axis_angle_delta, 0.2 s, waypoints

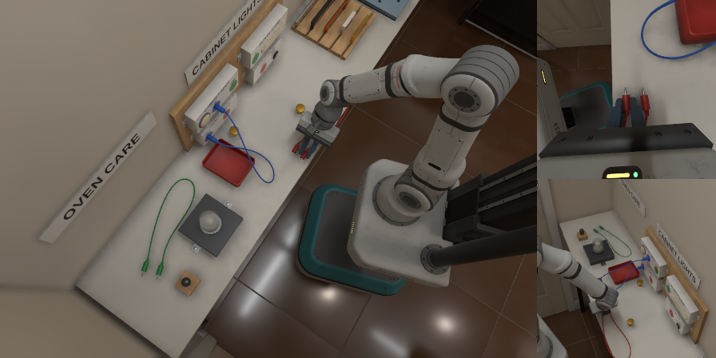R 380 -48 15, 12 43 -90, 96 -28 0, 13. Base. Camera 440 406 1036, 2 -32 -95, -96 -26 6

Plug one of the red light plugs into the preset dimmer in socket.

position: -0.3 0.3 1.0; rotation: -0.09 0.38 -0.92 0.3; gripper: 0.0
base: 0.0 0.0 0.0
